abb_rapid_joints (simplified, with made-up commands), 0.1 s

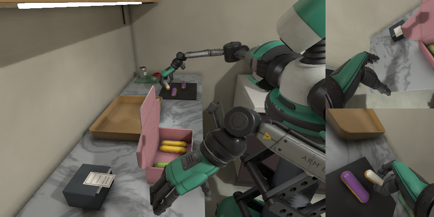R joints 94 87 -98 55 122 -48 -55, 463 -711 61, 3 -15 -99, 99 14 1, 24, tips 16 26 125, 24 65 125, 6 64 125, -9 40 61, -21 40 55. L joints 91 76 -71 126 65 -78 54, 485 257 184, 1 0 -100, -100 -5 -1, 96, tips 15 12 123, 21 -106 124, 4 -106 125, -13 -107 122, -28 -104 102. Torso joints 223. Base. Camera 523 535 564, -2 -88 -48, -100 5 -5
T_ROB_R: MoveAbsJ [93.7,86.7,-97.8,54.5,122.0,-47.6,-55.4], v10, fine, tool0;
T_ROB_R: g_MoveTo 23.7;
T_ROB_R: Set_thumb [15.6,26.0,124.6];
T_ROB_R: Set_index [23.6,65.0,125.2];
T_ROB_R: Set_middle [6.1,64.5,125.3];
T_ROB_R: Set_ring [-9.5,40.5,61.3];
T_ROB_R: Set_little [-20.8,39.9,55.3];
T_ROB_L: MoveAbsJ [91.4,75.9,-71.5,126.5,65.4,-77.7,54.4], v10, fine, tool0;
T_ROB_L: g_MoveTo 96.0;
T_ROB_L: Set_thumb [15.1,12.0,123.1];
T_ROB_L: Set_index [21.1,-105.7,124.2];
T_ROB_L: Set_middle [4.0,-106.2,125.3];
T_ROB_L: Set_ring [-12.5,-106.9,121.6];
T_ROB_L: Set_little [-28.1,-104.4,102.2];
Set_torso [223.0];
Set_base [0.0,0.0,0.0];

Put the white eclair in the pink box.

T_ROB_R: MoveAbsJ [95.4,92.1,-94.9,68.8,114.5,-49.1,-49.2], v600, fine, tool0;
T_ROB_R: g_MoveTo 8.6;
T_ROB_R: Set_thumb [16.0,31.5,123.5];
T_ROB_R: Set_index [23.8,63.4,125.0];
T_ROB_R: Set_middle [6.0,62.0,124.7];
T_ROB_R: Set_ring [-10.0,41.0,60.3];
T_ROB_R: Set_little [-20.5,39.5,55.9];
T_ROB_L: MoveAbsJ [91.3,75.9,-71.5,126.4,65.4,-77.7,54.4], v10, fine, tool0;
Set_base [0.0,-0.1,0.0];
